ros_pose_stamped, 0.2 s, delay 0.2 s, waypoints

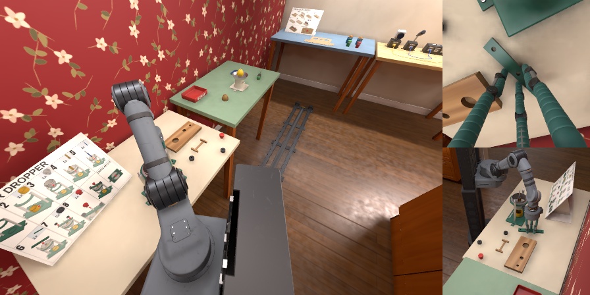R 371 -447 16, 1 -1 -100, 10 100 -1, 38. Base. Camera -49 91 755, 9 -66 -74, -99 -14 0
pose: {position: {x: 0.3712, y: -0.4472, z: 0.0158}, orientation: {x: 0.049, y: 0.999, z: -0.004, w: 0.003}}
gripper: {position: 0.0384}
base: {forward: 0.0000, left: 0.0000, turn_left: 0.000}

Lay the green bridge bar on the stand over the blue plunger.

pose: {position: {x: 0.3712, y: -0.4472, z: 0.0248}, orientation: {x: 0.051, y: 0.999, z: -0.005, w: 0.003}}
gripper: {position: 0.0298}
base: {forward: -0.0001, left: -0.0002, turn_left: 0.000}
